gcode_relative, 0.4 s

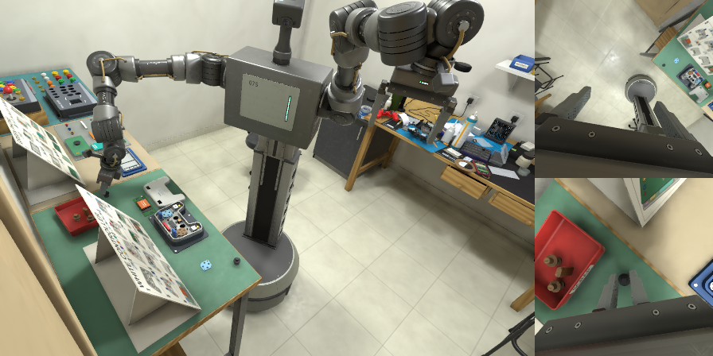R 482 -499 40, 16 -30 -94, -88 -47 0, 21. L 481 411 617, 0 0 -100, 0 -100 0, 110. Camera 1126 328 914, -74 -21 -63, -37 92 12

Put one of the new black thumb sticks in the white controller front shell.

T1 G91 G1 X-0.3 Y-0.1 Z-1.5
